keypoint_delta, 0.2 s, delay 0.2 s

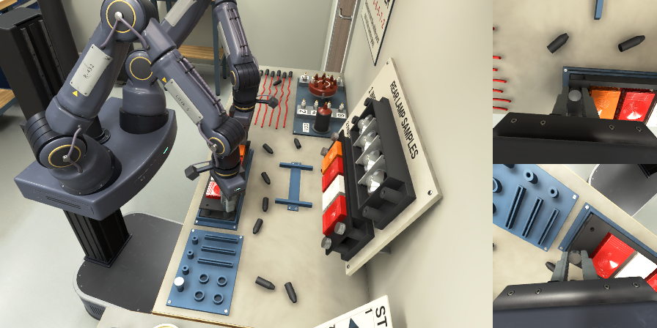R -35 700 616, 0 100 0, -48 0 88, 21. L 7 701 898, 0 100 0, -17 0 -98, 21. Base. Camera 773, 1 67 74, 100 -2 0

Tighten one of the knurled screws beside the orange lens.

R500504499528499510470499492 L500501501529499488472499511 B500500500
